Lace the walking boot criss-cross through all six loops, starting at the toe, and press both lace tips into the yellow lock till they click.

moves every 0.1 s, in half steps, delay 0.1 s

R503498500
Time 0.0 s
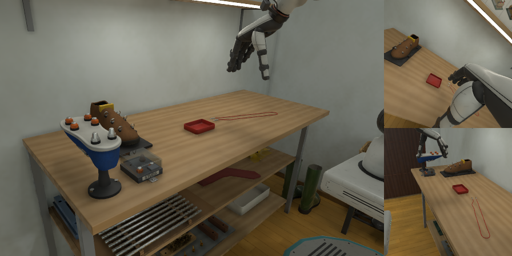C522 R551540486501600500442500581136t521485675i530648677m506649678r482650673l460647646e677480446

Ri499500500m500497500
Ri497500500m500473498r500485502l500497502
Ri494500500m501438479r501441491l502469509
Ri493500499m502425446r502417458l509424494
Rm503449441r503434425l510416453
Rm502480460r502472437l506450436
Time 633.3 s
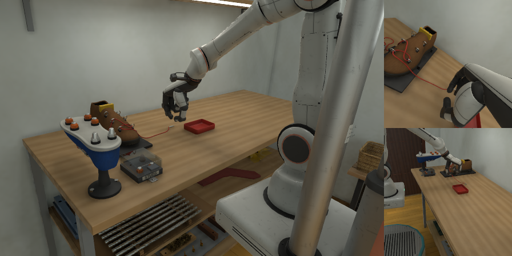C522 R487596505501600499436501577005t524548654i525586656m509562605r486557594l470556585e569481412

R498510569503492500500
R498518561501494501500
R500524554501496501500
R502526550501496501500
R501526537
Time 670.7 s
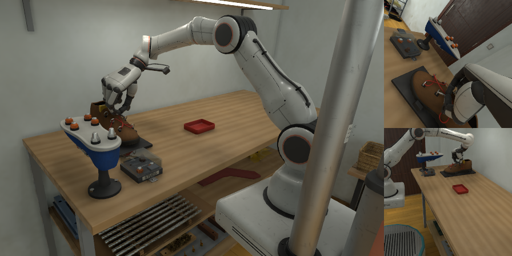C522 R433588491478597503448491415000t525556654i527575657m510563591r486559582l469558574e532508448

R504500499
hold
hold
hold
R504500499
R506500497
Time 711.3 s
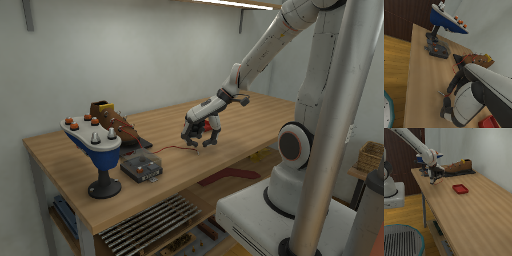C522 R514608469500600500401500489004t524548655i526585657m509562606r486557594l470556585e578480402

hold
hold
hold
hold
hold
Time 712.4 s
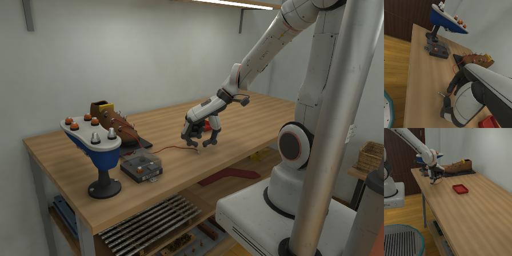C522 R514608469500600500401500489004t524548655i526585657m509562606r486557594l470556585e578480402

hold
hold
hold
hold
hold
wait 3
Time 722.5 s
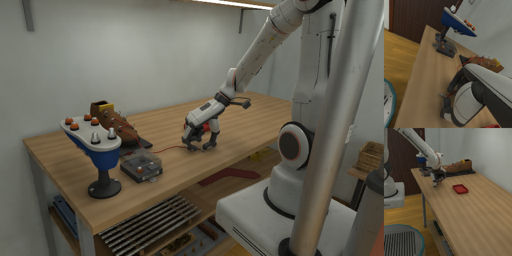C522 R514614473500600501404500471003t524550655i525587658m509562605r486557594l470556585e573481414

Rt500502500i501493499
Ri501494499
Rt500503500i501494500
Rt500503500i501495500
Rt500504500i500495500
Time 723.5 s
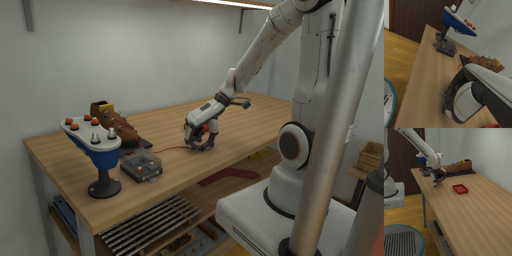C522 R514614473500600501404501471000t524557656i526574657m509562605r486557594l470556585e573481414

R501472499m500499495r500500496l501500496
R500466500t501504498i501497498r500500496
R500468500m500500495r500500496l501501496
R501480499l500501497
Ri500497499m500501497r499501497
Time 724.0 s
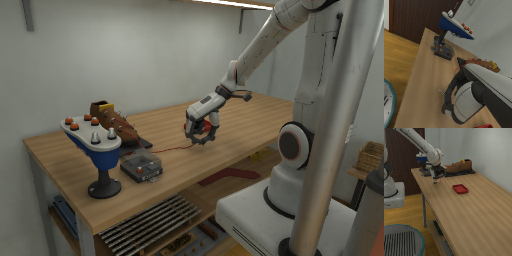C522 R514606473500600501404501472000t525556655i527574657m509561598r486557587l470557579e575480409

R500500500r499502498
hold
hold
R494498497500494500500
R483496494500488500500
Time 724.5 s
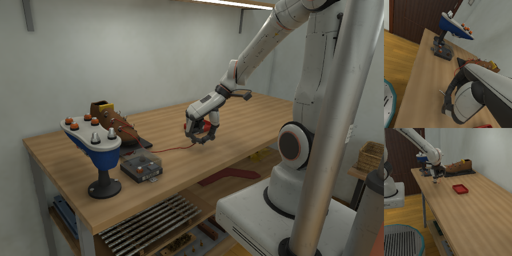C522 R514606473500600501405501470000t524556655i527574657m509562597r486559586l470557578e575480409

R468494489500480500500
R457492482500472500500
R449490479500468500500
R443488479500468500500
R436486477499470501500
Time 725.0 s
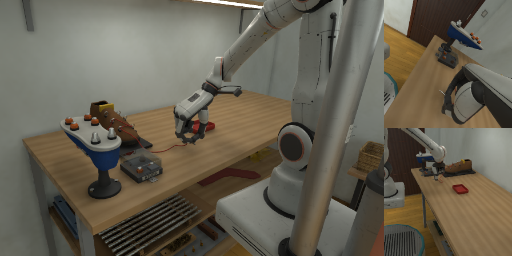C522 R501604468501600502416502447000t524556655i527574657m509562597r486559586l470557578e570481415

R432484475499474501500t500504498m500501499r500500499l500500499
R430480480497478503500i501496498m500501498r500501498l500501498
R433474485497486503500m500501497r500501497l500501498
R435466494496496504500m500500497l501501498
R438462500494502508500r500501498
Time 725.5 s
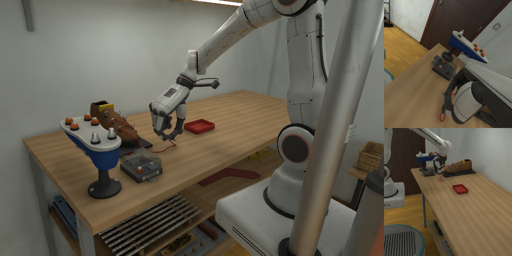C522 R482598464501600500426500433000t524556655i527574657m509563594r486559583l469558576e562483420

R437460505495506510500m500500498l501500499
R437462508495506510500
R434462511495506510500
R433468512497506508500
R434472514498504510500
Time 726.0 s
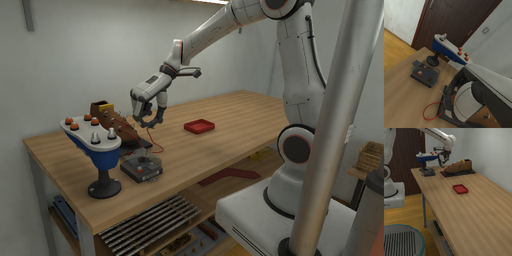C522 R461588466493600496423492437000t524556655i527574657m509563592r486560582l470558575e556486425

R434472517498504510500
R435474521500504508500
R436476525501502510500
R442482531499502511500
R447486537499502511500
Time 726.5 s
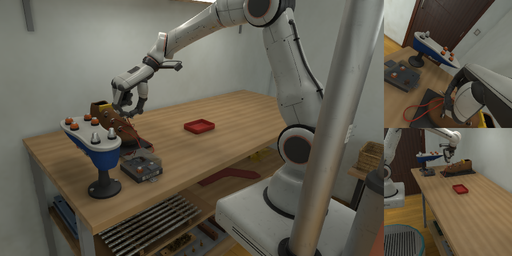C522 R445582472487599495422487438000t524556655i527574657m509563592r486560582l470558575e547491431

R451490542501500513500
R454490544501500513500
R460494545501500513500
R464496544501500513500
R467498541501498513500
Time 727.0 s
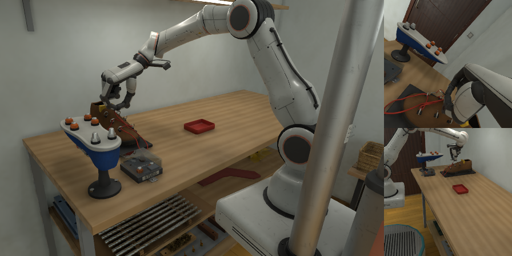C522 R431581483478597494425479438000t524556655i527574657m509563592r486560582l470558575e539499440

R471500540501498513500
R474504537501498513500
R477502534501500510500
R482502530500500508500
R487502525
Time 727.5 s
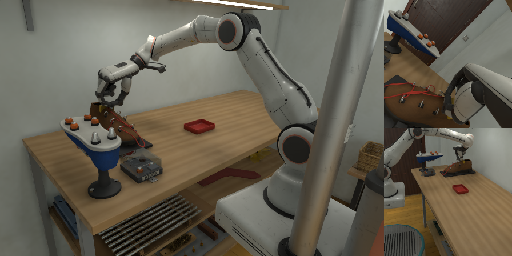C522 R423582493470595493428472436000t524556655i527574657m509563592r486560582l470558575e533508448

R491504519500500506500
R495500513
R500498506m500500501r500500501
Rt500503498i500497498m500500503r500499502l500500501
Rl500499502
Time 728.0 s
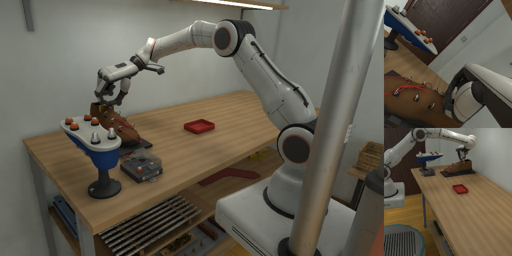C522 R422582496468594493429471436000t524556655i527574657m509563593r486560583l469558575e532511451

R501498499501500501500m500499503r500499502
Rl501499502
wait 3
R504496499
hold
hold
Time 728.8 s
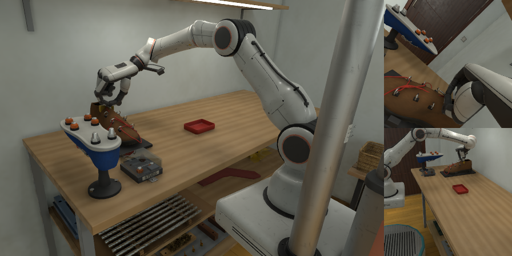C522 R422582496467594493429471436000t524556655i527574657m510562596r486559585l470557578e532510450

R503498500
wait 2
R506500503496498498500
R510502508492496494500
R516508515485494492500
R520510519480494493500
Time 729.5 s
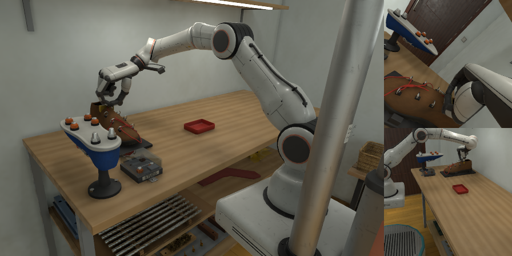C522 R424583498471595487430469436000t524556655i527574657m510562596r486559585l470557578e530515454

R526512525476494497500
R527514527474494504500
R526518528477496510500t501504498
R524520529482502513500i501496498m500501499r499501499l500501499
R526520528489506512500r499501498l500501498
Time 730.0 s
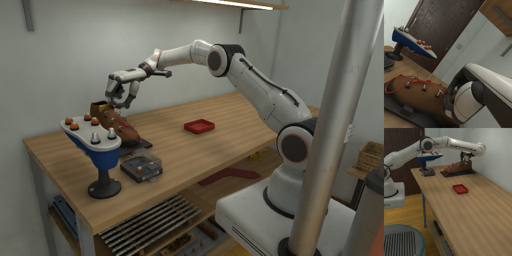C522 R430588504467589468433454442000t524556655i527574657m510562595r486559585l470557577e530529465

R526520528497508508500m500501498
R524522529506506500500i500497499m500500499
R524524529513504494500m500500501r500500501l501500501
R527524530519502488500
R531520528521500484500t500503498m499500502r500500502
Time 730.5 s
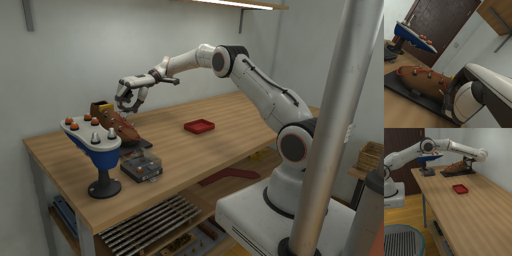C522 R436594513466591475430458442000t524556655i527573657m510563595r486559584l469558577e534528467

R534518529522498483500
R537516529522496483500t500504498
R541514530521494481500i501497498r500500499
R541510530519492483500i501496498m500500499l500500499
R540508529515494487500t501505498m500500498r500501498l500500498
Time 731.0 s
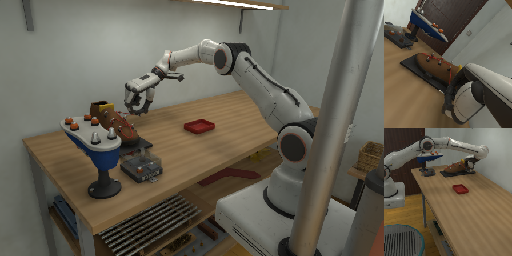C522 R447600522482598492428481433000t524556655i527573657m509563595r486559585l469558577e535527467

R537506526510498491500m500501497r500501497
R534504526507498493500
R530500524t500503498i500497498m501500500r500499500l501500500
R523500517500500497500m500499502r500499502l501500501
R515500511m500499503l501500502
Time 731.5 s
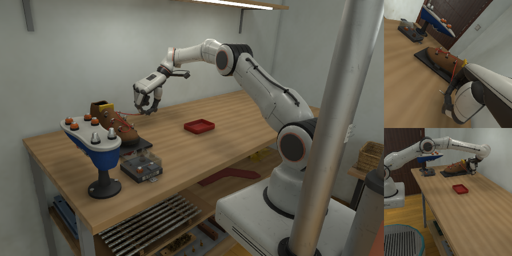C522 R456601529487599497429489431000t524556655i527573657m509563594r486559583l469558575e537528469

R508500503501500499500r500500502
hold
R501496499501500499500
R501498499
hold
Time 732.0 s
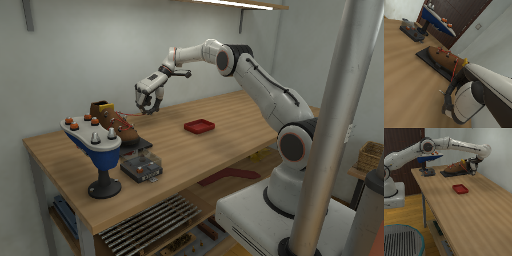C522 R456601530488599498429490431000t524556655i527573657m509562595r486559585l470558577e537528469

hold
R504498502
R507500505
R512500508
R516500512
R518500516
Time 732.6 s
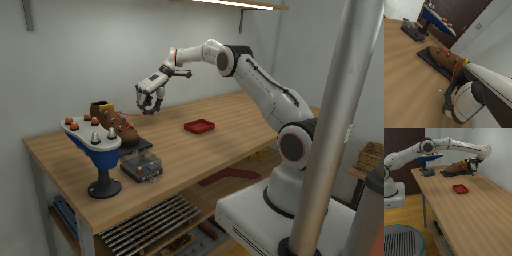C522 R458601531488599498429490431000t524556655i527573657m509562595r486559585l470558577e538529470

R516502515
R512500508
R510498505
R506498503
hold
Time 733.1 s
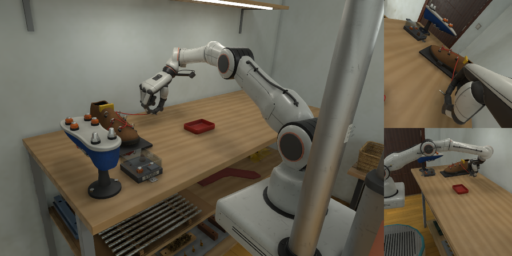C522 R461602534488599498429490431000t524556655i527573657m509562595r486559585l470558577e539531472

hold
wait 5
R500498497
hold
hold
hold
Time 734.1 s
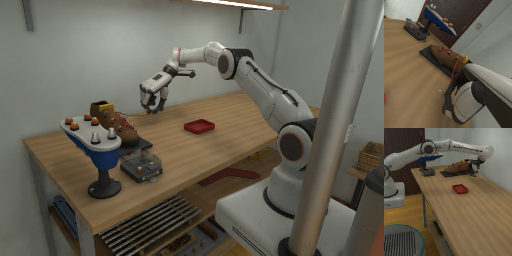C522 R461602534488599498429490431000t524556655i527573657m509562595r486559585l470558577e538531472

R498496491499508501500
R492494483497518503500
R485490468497528503500
R478488458496538504500
R473484449497544506500t501504498m500500501
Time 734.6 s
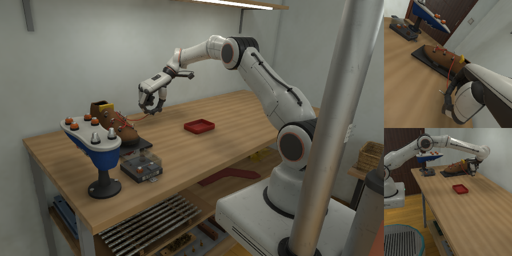C522 R457601529486599497416487447000t524556655i527573657m509562595r486559585l470558577e541518464

R471482448497544506500
R470478449495544507500i501496498m500501499r500500499l500500499
R470476452494544508500t501505498m500501497r500501498l500500498
R471474456492542510500r500501497l500501498
R469472460492542510500m500500498
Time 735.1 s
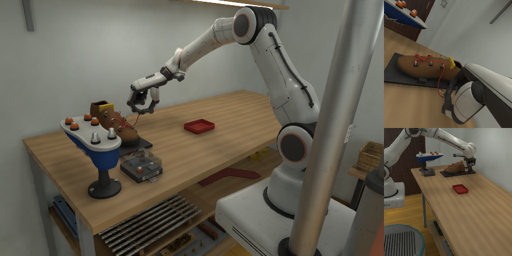C522 R448595516480598498403480486000t524556655i527573657m509563593r486560583l469558575e547499447

R468472462492540510500l501501499
R466470463494540511500
R468472464495536510500
R468474464497528508500
R466478466501520507500
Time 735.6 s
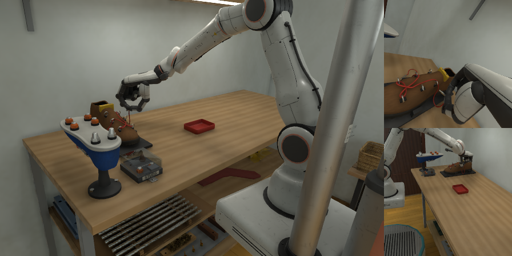C522 R438588507472596500406473521000t524556655i527574657m509563592r486560582l470559574e550491434

R466480466506512503500
R469482469507504502500
R469482472507498502500
R471486475509486498500
R474488478510472493500
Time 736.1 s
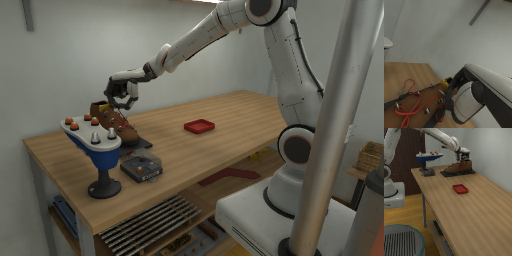C522 R429584499471596506407471520000t524556655i527574657m509563592r486560582l470559574e549489429

R478494482510462491500
R482498484510456491500
R485498484510452491500
R489496485510450491500
R496498487512450492500
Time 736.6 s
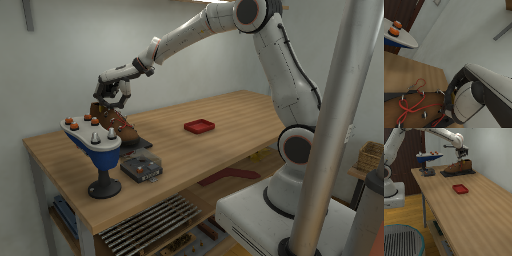C522 R424584494478597507405480477000t524556655i527574657m509563592r486560582l470559574e541495435

R502500487513452496500
R509500489513452499500
R513500491513452502500
R515502492513452502500
R516502494513452502500
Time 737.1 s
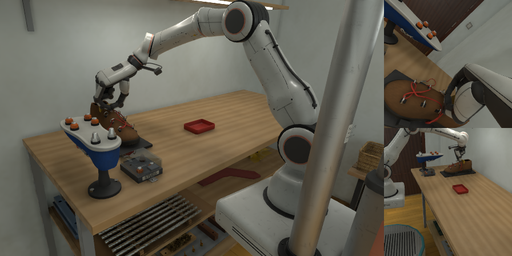C522 R425584492475596510425487435000t524556655i527573657m509563592r486560582l470559574e536501441

R519504497510456505500
R520504498508460506500
R517504501505470506500
R513500502503480506500
hold
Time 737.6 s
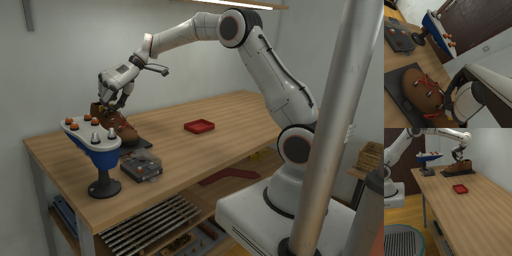C522 R428585491466594509450490414000t524557655i527573657m509563592r486560582l470559574e534504445

hold
R501498499499500499500t500504498m500500499r499500499
Rt500503498i500497499m500500501r499500501l500499501
R504498499m500500502r500499502l500499502
R507500499501500501500m500500503
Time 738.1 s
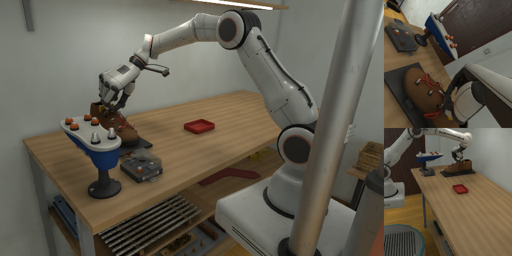C522 R429585491467594508451490414000t524556655i527573657m510563593r486560583l469558576e534505445

R510502499504498504500m500500503r500499502l501499502
R513502499505496506500
R516504499507496507500
R517506501505496509500
R516506499504498507500
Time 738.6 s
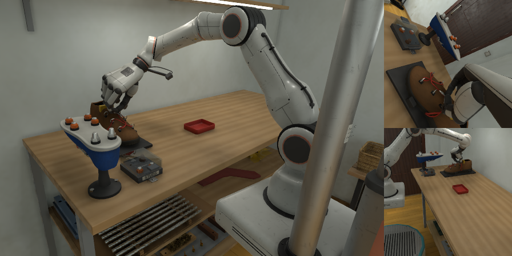C522 R431587491461591511454491412000t524556655i527573657m510563596r486559585l469557577e537502443

R514506498
R511504498501500501500
R508502500
R507502502
hold
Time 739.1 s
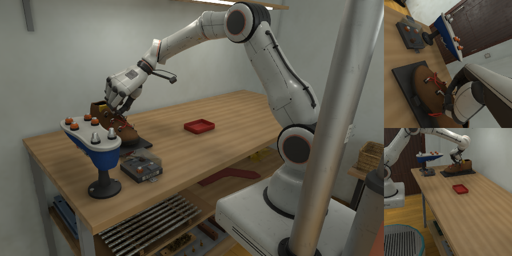C522 R433588491459590512454491412000t524556655i527573657m510563596r486559585l469557577e539500443

R504498499
hold
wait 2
R506500497500500503500
R507500496
R509500495500502503500
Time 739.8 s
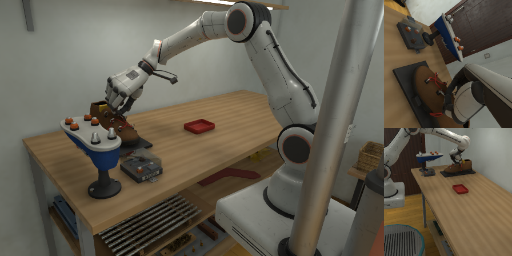C522 R434588491458590512454491412000t524556655i527573657m510563596r486559585l469557577e540500442

R510502493501502504500
R513502494500502506500
R513504494
R512506492499502501500
R510504491500502503500i501496498
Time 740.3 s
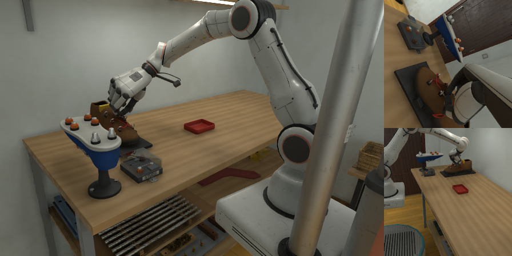C522 R436589490455589513453489413000t522554656i526574658m510563596r486559585l469557577e542497441

R512504492500502503500t503506497m499500499r500501499l501501499
Ri501495497m500500498r500501498
R507504496t503507497m500500497r500501497l500501498
hold
Rm500500498l500500498
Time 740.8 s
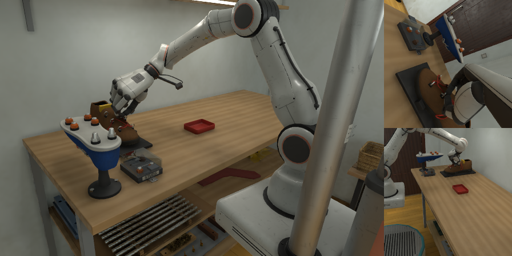C522 R437590489455588513452488413000t523555656i526575658m509563593r486560583l469558575e543496440

Rr500501499
hold
hold
R500500500
R497498500
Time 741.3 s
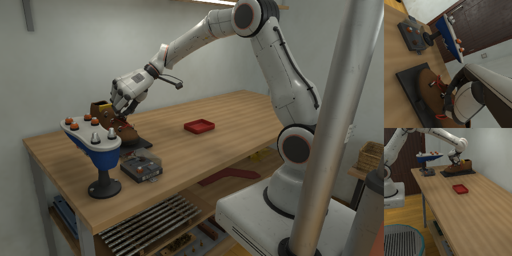C522 R437590489455588513452488413000t523555656i526575658m509563592r486560582l469558574e543497440

R491494502500498497500
R487492504500496494500
R483490505500498494500
R480486505500498494500
R476484506496500490500
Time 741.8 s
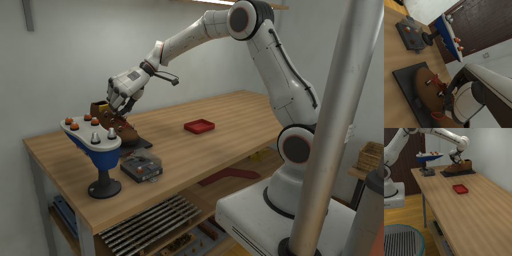C522 R433588490460591512453491412000t524555656i526575658m509563592r486560582l469558574e539500442

R477482507494502487500
R484486503493502490500
R490490501496502493500
R496494501497502497500
hold
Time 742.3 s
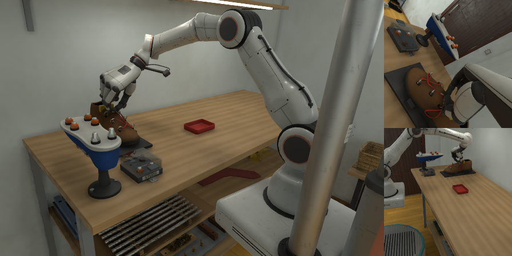C522 R429585491467594508451490413000t524555656i526575658m509563592r486560582l469558574e534505445

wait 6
R503498500
hold
hold
R500494500499506496500
R494492500496516493500
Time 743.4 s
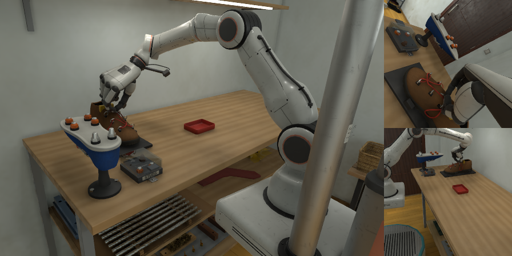C522 R429586491467594508450490414000t524555656i526575658m509563592r486560582l469558574e534505445

R489492499492526491500
R486492502488536489500
R488492505488544492500
R490492507486548496500
R491492508486548499500
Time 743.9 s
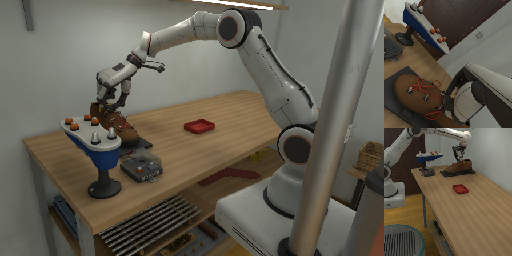C522 R426584492479597507425488435000t524555656i526575658m509563592r486560582l469558574e535502442

R492494510487550501500
R498496510489550502500
R504494510490548507500
R512496513490550509500
R519498515492550512500
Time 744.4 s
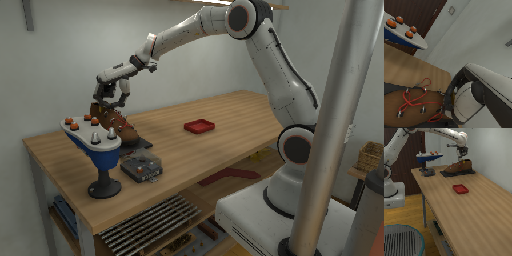C522 R425583495480598503404481478000t524555656i526575658m509563592r486560582l469558574e542495436

R522498515494548514500
R526500517492546512500
R530504521492536510500
R534508526493524507500
R537512532494510503500
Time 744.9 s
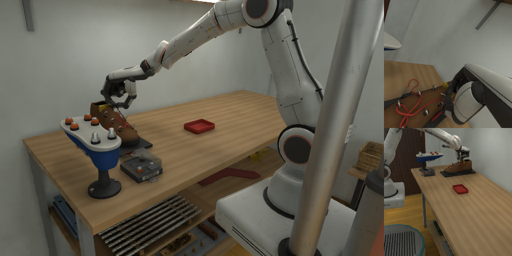C522 R431584500471596504406471518000t524555656i526575658m509563592r486560582l469558574e549490430

R539518537496498498500
R538522539496486496500
R536522540499476493500
R533526543503466492500
R529530541505458490500
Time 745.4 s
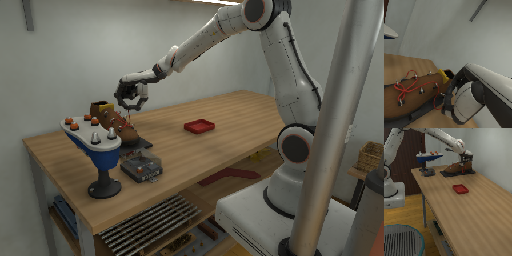C522 R440590510474597499404475509000t524555656i526575658m509563592r486560582l469558574e547495441

R528532540505452487500
R526532538505450487500
R522530534505450487500
R520530528502450487500
R516528518499454487500
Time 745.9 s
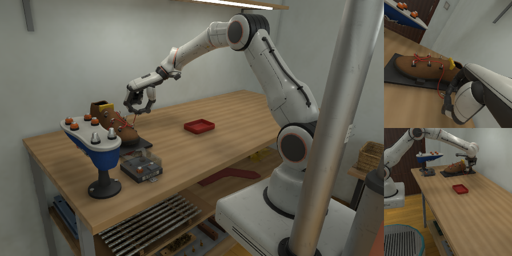C522 R448599520486599495408486464000t524555656i526575658m509563592r486560582l469558574e539513459

R515528513501454486500
R514526506501456486500
R514528498501458486500
R512526489501462486500
R511522482502466487500
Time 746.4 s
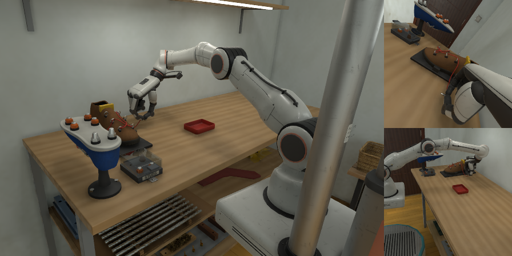C522 R452607523500600494430496429000t524555656i526575658m509563592r486560582l469558574e530538470

R508516482502474490500
R505512485502482493500
R505506490500490494500
hold
R503500494
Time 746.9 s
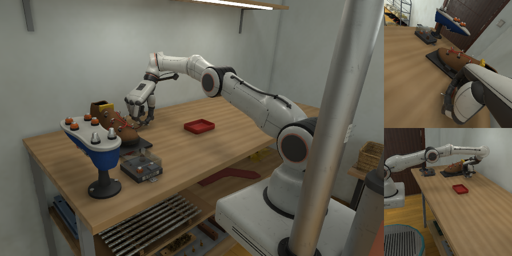C522 R454610521508600496443501418000t524555656i526575658m509563592r486560582l469558574e526548470

R503498494
hold
hold
R504500496500498503500
R506504492503498506500
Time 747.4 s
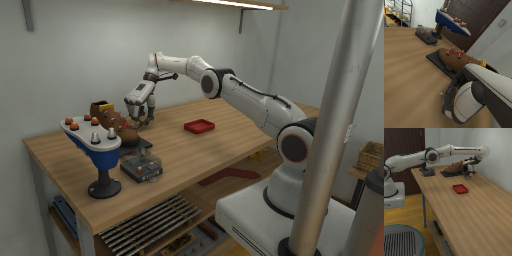C522 R454610520508600496444501417000t524555656i526575658m509563592r486560582l469558574e526546470

R508508488504496507500
R508510482507496510500
R509514483505496509500
R509510486504498507500
R507508493
